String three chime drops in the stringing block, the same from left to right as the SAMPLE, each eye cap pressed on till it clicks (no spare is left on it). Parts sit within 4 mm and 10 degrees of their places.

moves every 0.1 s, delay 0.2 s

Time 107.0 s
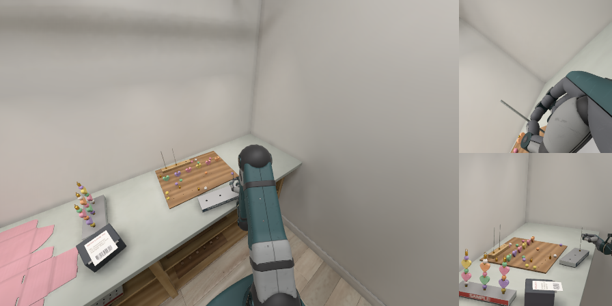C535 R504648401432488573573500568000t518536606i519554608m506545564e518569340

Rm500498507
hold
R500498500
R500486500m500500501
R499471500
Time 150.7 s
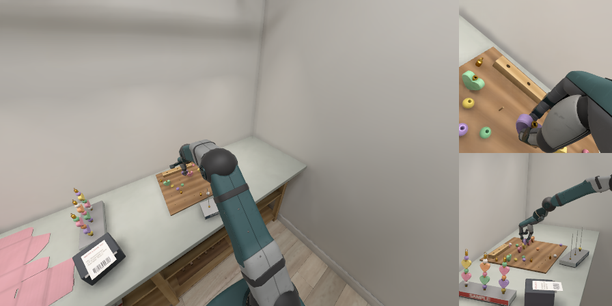C535 R435650419499600500450499587002t515533624i516557626m506544567e493562326

R551483483500507500500
R551483483500507499500
R552483483499507499500
R552483483499508499500
R552483483499508500500
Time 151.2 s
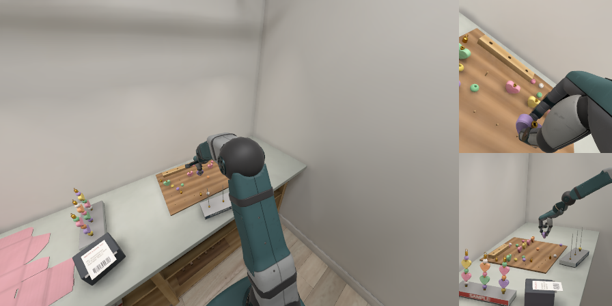C535 R460642409499600501460499592002t515533624i516557626m506544567e507548313

R551482483499508499500
R552482482499509499500
R552483483499509500500
R552483483500510500500
R551483484500510499500
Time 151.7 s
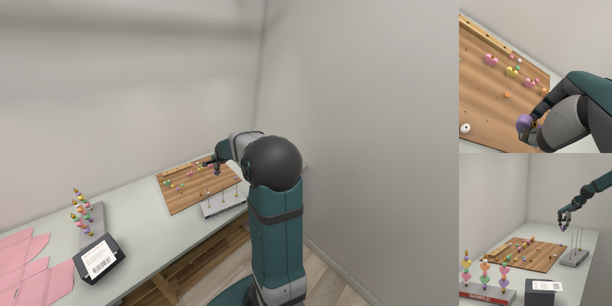C535 R485633400500600500474500596002t515533624i516557625m506544567e518539298

R544486486499509499500
R534490490499507499500
R520494495
hold
hold
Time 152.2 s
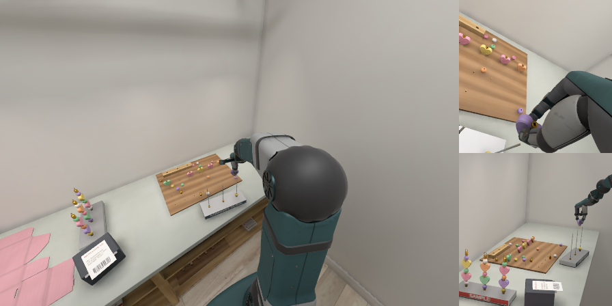C535 R507625392499600500489499599002t515533624i516557625m506544567e523536284

hold
hold
hold
R501503497
R501506494
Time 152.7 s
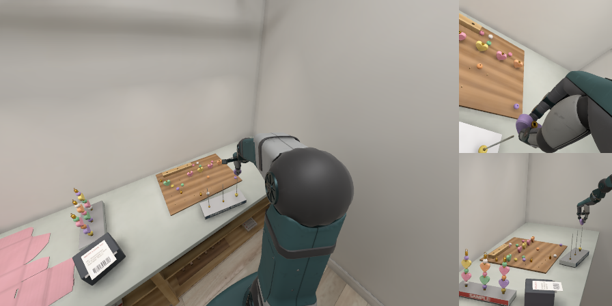C535 R509625392500600500490500599002t515533624i516557625m506544567e524535283

R500508495
R500510498
R500516500
R500520500
R499520500500497498500
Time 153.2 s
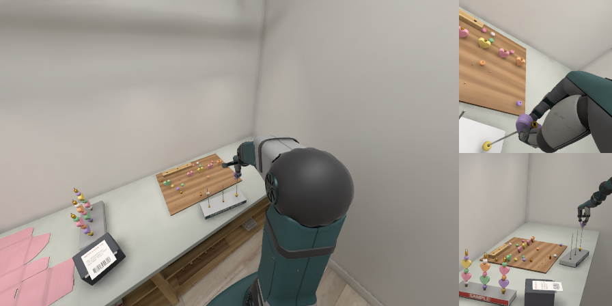C535 R509629390500600500490500599002t515533624i516557625m506544567e524535283

R498516500501494496500
R498509500502490493500
R498504499502486491500
R498501498503484489500
R498501499503484489500
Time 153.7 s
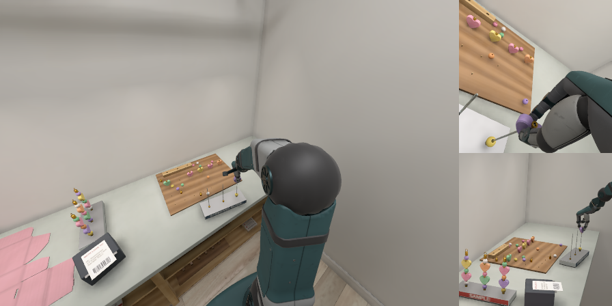C535 R509636390507600502479500598002t515533624i516557625m506544567e523536288

R498501498504484489500
R498501498505485489500
R498501498506485490500
R498501498506485489500
R498501498507485489500
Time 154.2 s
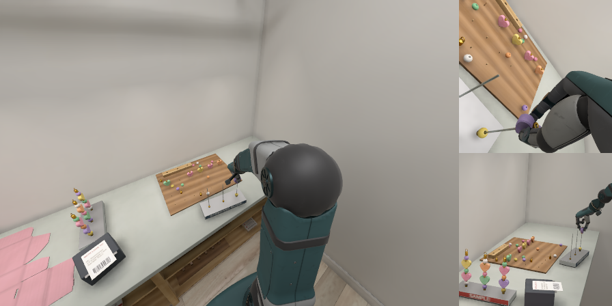C535 R509637390524596513453500588002t515533624i516557625m506544567e523536287

R498501498508486489500
R498502497509486490500
R498505497509488490500t502506498i501496499
R499517498507491493500
R500531499504495496500
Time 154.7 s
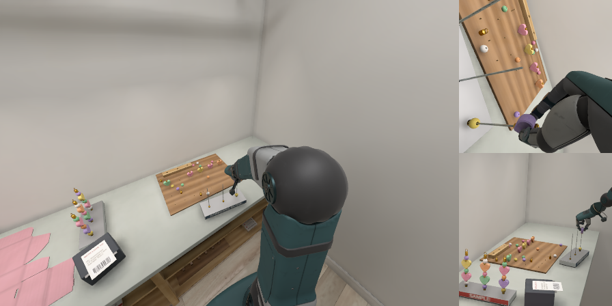C535 R508637389536587534432500573002t515533624i516557625m506544567e523536284

R500540500
R500540500
R500531500
R500521499
R500510499
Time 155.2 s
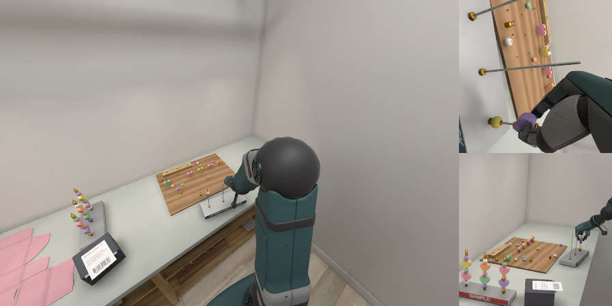C535 R508654389538583540428500569002t516534624i516558626m506544567e521538295

hold
hold
R500500500t499504499i500496499
Rt500501500i500499500
Rt500499500i500501500
Rt500497500i500503500
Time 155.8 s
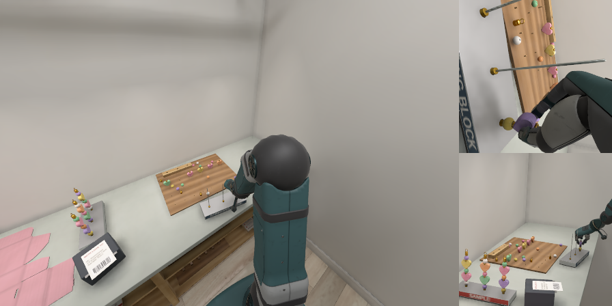C535 R508657389538583541428500569002t516534624i516558626m506544567e520540300

Rt501495500i500505500
Rt500493500i499509499m500499503
Rt499497500i499506499m500499505
Rm500500505
R500498500t499499500i500503500m500500504
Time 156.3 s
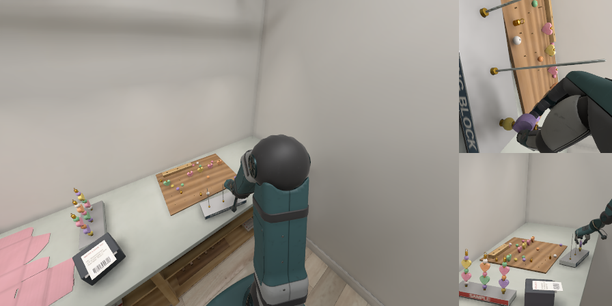C535 R508657389538583541428500569010t517528624i516563626m506544567e520540300

R500487500i500502500
R500472500m500500502
R500457500t500499500
R499449500
R496449503497502503500
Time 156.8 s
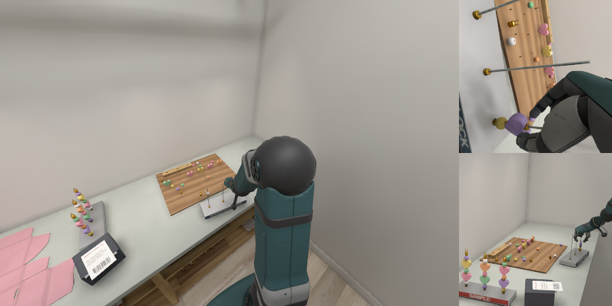C535 R508654389538583541428500569014t515526624i516568625m506543573e521538295

R491456506494505506500
R486474509491508509500
R483492510490510510500
R482504511490511511500
R482507511491512512500
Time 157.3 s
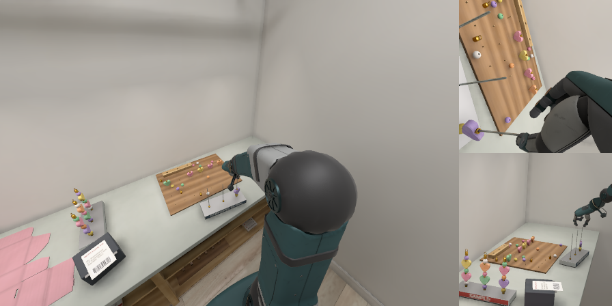C535 R505630391534588532432500573015t515526624i515569625m506543574e523535282

R483508510492513512500
R483508509493514512500
R484509509493514512500
R484509510494514512500
R484510511495514512500
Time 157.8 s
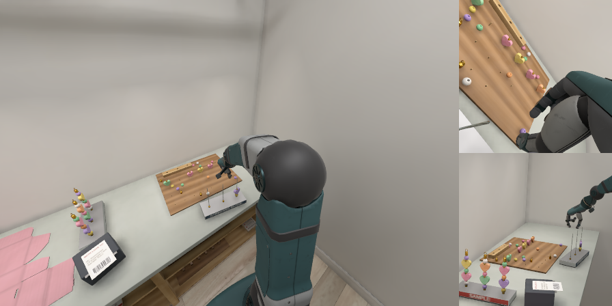C535 R495634395520597512450500586015t515526624i516569625m506543574e520537292

R484512512496514512500
R484514513497515512500
R483515516497515512500
R482518518498515512500
R481521521499514512500
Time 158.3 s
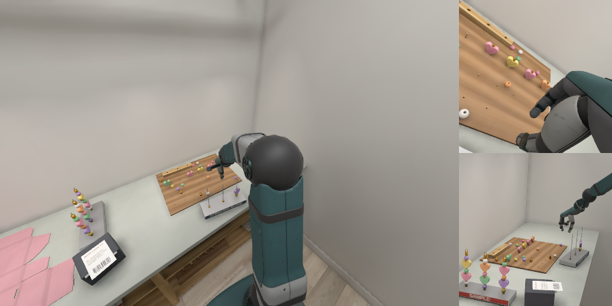C535 R487639401500600500474500597015t515526624i515569625m506543574e517540301

R480527526500514512500
R478532531500513512500
R478535535500512512500
R479535535501511511500
R483530530501508508500
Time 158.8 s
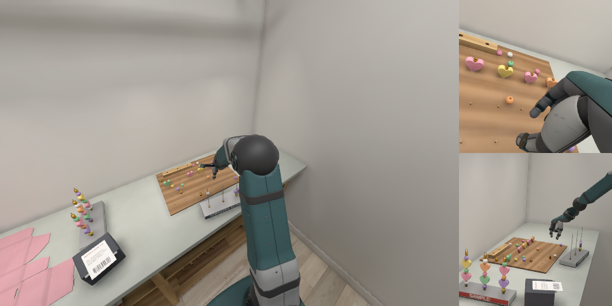C535 R476652413479598499499500600015t515526624i515569625m506543574e511548316

R487523523501506506500
R493512513
R498504505502501502500
hold
hold
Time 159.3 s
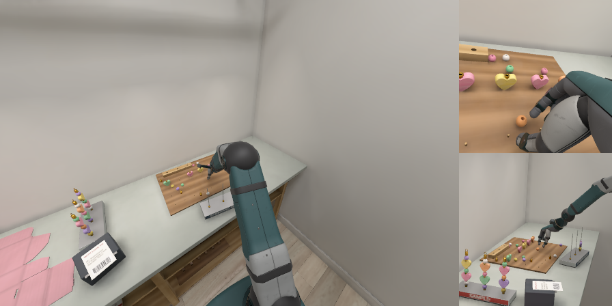C535 R467665426466594503512501599015t515526624i515569625m506543574e506561330

hold
R497506507
R493512513
R493517512
R497516506
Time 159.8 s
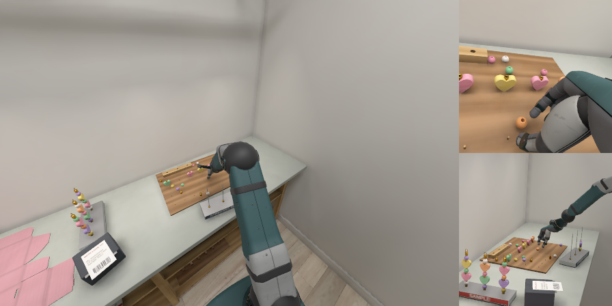C535 R467665428466594504512500599015t515526624i515569625m506543574e506562331

R500510501500500500500
hold
hold
Rt500504500i500496500
hold
Rt500504500i500496500
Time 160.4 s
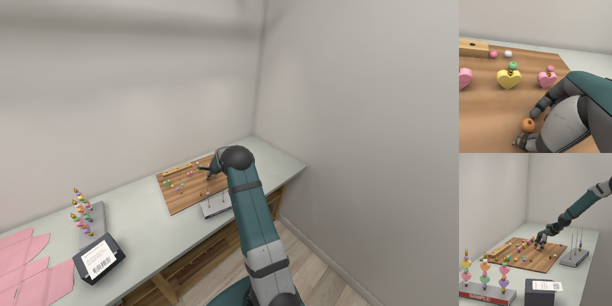C535 R465672431466594504512500599015t515525624i516569625m506543574e504567335

R500501501t500504500i500496500
Rt499504500i500496500
Rt499504500i500496500
Rt499505500i500495500
Rt499505500i500495500
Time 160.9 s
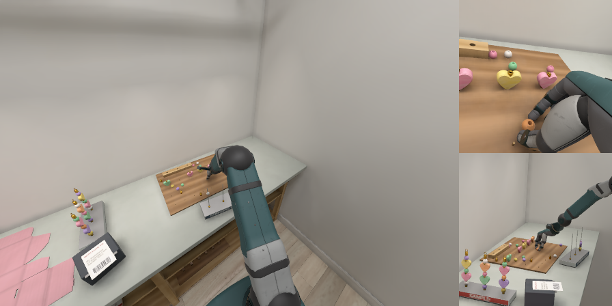C535 R465671431466594504512500599007t516530625i516562625m506543574e504567335

Rt499504499i500497499
Rt500506498i501496498m500500497
hold
Rt500509498i501493498m500500497
Ri501493499m500500497
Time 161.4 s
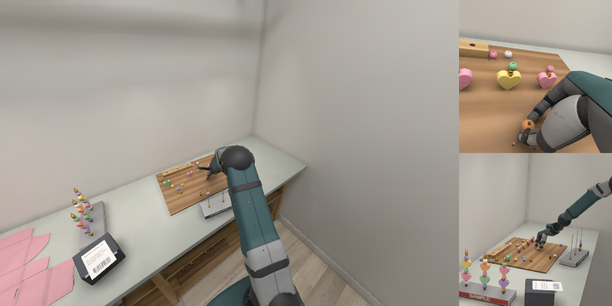C535 R465671431466594504512500599006t516531625i516560625m506543573e504567335

hold
Rm500500497
R500499500
R500490500
R502478498t500506498m500500499
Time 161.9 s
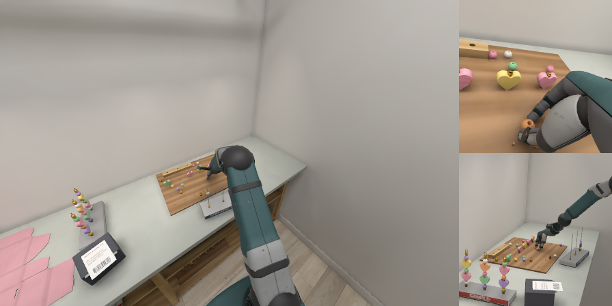C535 R465671431466594504512500599005t516532625i516560626m506544568e504567335

R512470489500501500500i501494498
R524468479500503500500t501506499
R532469472500504500500m500500501
R535470469500504500500
R536472468499504499500
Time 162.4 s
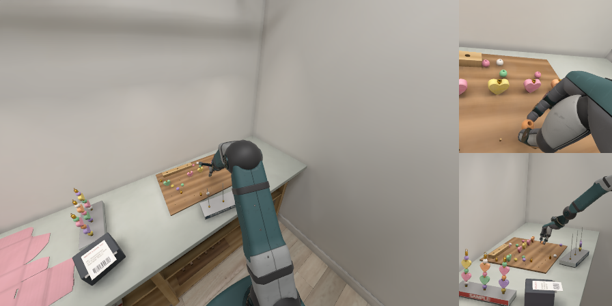C535 R470661426466594505514500599005t515532625i516560626m506544567e508559328

R536472468499505499500
R536472468499505500500t501507498
R537471468499506500500i500493498m500500499
R537471468499506500500
R537472468499506500500t501507498
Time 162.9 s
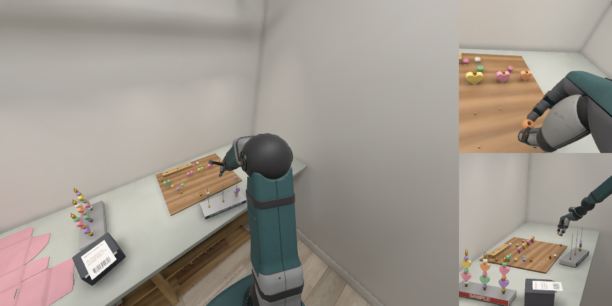C535 R489645409466594508523499597005t515532625i516560626m506544568e517544309

R537474468499507500500
R537476468499507500500
R533482472499506499500
R526488478499505499500
R515495489
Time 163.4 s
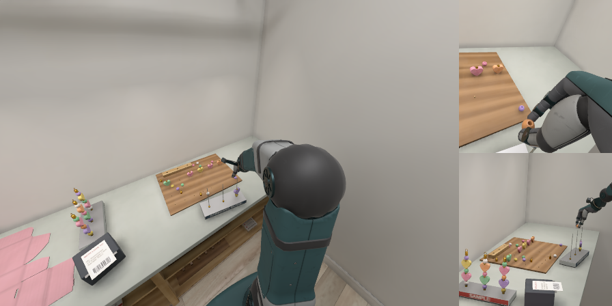C535 R507631393467594512534500594005t515532625i515560626m507544567e523536286

R507498496
Rt501506499i501494499
R501500500
Ri501494498
Rm500500501
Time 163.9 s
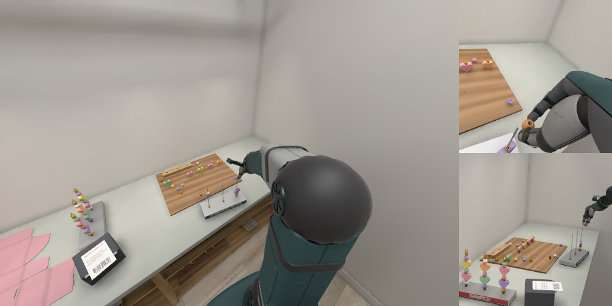C535 R513629388468594513537500593005t515532625i515561626m507544567e525535278

hold
R498501501
R495502502500499500500
R493502503
R493503502500498500500
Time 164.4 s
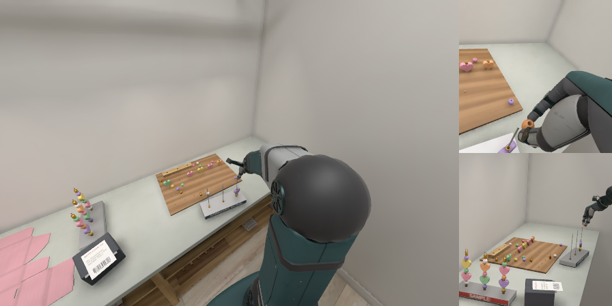C535 R512629389468594512537500593005t516532625i516560626m507544568e524535279

R495505501
R498509500
R499519500
R500529500
R500538500
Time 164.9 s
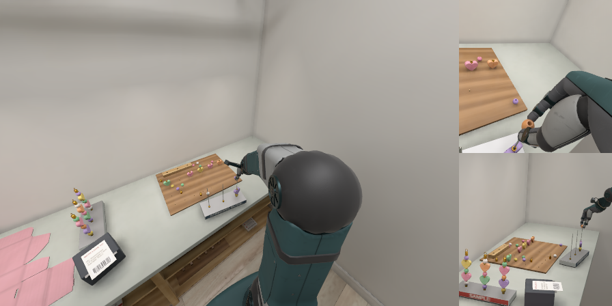C535 R510632389468594512535500594005t516532625i516560626m507544568e524535281

R500539500
R500532500
R500521500
R501511500
hold
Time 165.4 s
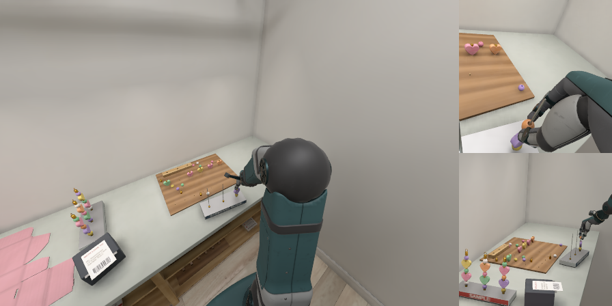C535 R510650389468594512535500594005t516532625i516560626m507544568e523537293

hold
hold
Rt500503499i500497499
Rt500501500i500499500
Rt500498500i500502500
Rt500496500i500504500
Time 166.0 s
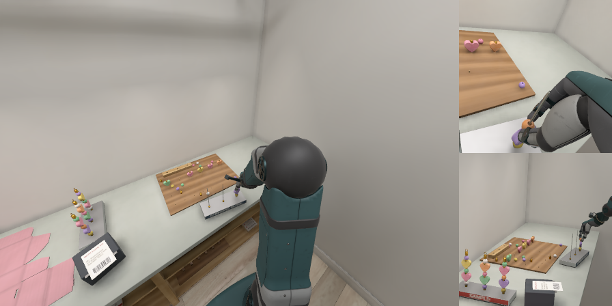C535 R510651389468594512535500594005t515532625i515561626m507544568e523538295

Rt500492499i500508499m500500502
Rt500494499m500499503
Rt500497500i500504500m500499503
Rm500499503
R500493500t500501500m500500502
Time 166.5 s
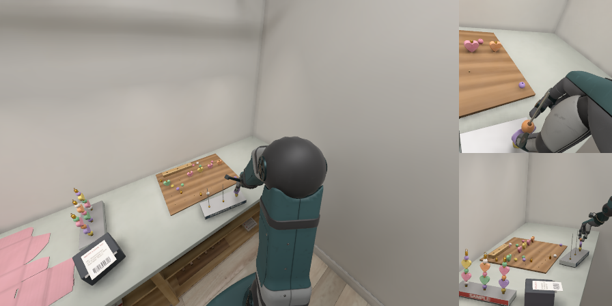C535 R510651389468594512535500594016t515525624i516569625m507543570e523538295

R500479500m500500502
R499463500m500501502
R498451502500499500500
R492456512499495497500t500503499i500497499
R482475526498489494500t500506499i500494499m500500498
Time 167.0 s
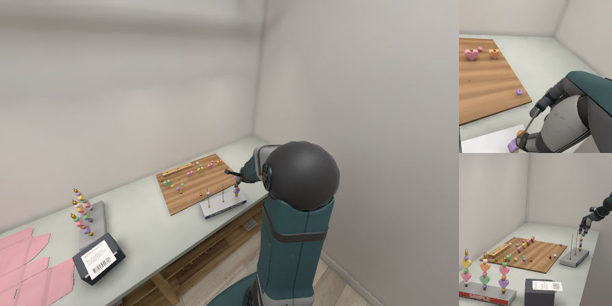C535 R510641389468594512535500594015t515525625i516569626m507543574e524536289

R475498537498485491500t500502500i500498500m499500500
R472512541498483490500t500504499i500497499m500500498
R471518540499483490500t500498500i500501500m500500501
R470520539499483490500
R471521539500483490500i499502501
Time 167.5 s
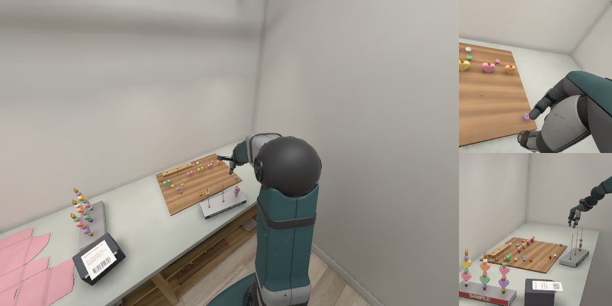C535 R502634402478597504517500599010t515529624i516565625m506543573e522538296

R471520538501483491500t500499501
R471520538502483491500
R471520539503483491500
R471521539503483490500
R471521539504482490500
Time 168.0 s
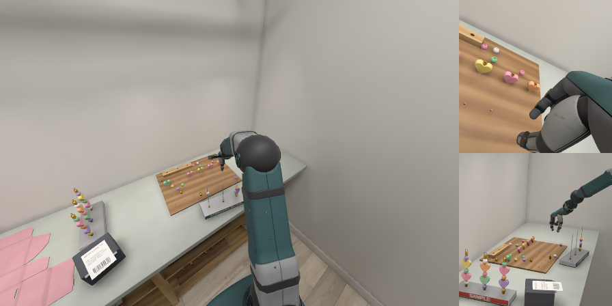C535 R488644422495600498486501599012t515527624i515567625m506543574e515549319

R471521539505483491500
R470522539505483491500
R473520536505485492500
R477517530505487493500
R485511520504492496500
